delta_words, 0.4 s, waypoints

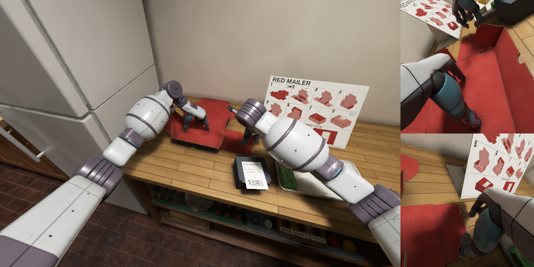R 251 554 510, -5 100 -1, 85 5 52, 28, tips 24 24 133, 25 92 135, 9 54 93. L -17 573 625, 0 100 1, -100 0 -6, 71, tips 22 5 154, 20 -118 156, 9 -56 79. Base. Head -2 44. Camera 594, 0 70 72, 100 0 0

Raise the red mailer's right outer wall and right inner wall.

R right 5 down 34 near 7 tipnear 1 cw 6 tipleft 1 open 1t500500500i500500500m500500500 L down 21 tipaway 0 close 15t501485502i502510502m500500500 B500500500
